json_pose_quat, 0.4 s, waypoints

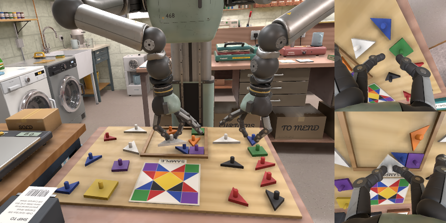R 426 -20 874, -3 10 -99, -19 98 11, 10, tips 0 -15 145, 23 95 135, 0 12 146, -23 95 135. L 394 241 866, -7 -8 -99, 60 79 -11, 23, tips 0 21 145, 23 -102 129, 0 -19 147, -23 -102 129. Base. Camera 1147 122 1243, -91 -19 -36, -18 98 -6
{"right": {"position": [0.426, -0.020, 0.874], "rotation": [0.009, 0.098, -0.994, -0.053], "gripper": 0.010, "thumb": [0.000, -0.015, 0.145], "index": [0.023, 0.095, 0.135], "middle": [0.000, 0.012, 0.146], "ring": [-0.023, 0.095, 0.135]}, "left": {"position": [0.394, 0.241, 0.866], "rotation": [0.020, -0.319, -0.946, 0.051], "gripper": 0.023, "thumb": [0.000, 0.021, 0.145], "index": [0.023, -0.102, 0.129], "middle": [0.000, -0.019, 0.147], "ring": [-0.023, -0.102, 0.129]}, "base": [0.000, 0.000, 0.000]}

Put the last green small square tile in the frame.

{"right": {"position": [0.429, -0.015, 0.871], "rotation": [0.002, 0.012, -0.999, -0.052], "gripper": 0.000, "thumb": [0.000, -0.014, 0.144], "index": [0.023, 0.096, 0.135], "middle": [0.000, 0.010, 0.146], "ring": [-0.023, 0.096, 0.134]}, "left": {"position": [0.408, 0.263, 0.860], "rotation": [0.013, -0.240, -0.969, 0.051], "gripper": 0.022, "thumb": [0.000, 0.022, 0.145]}}
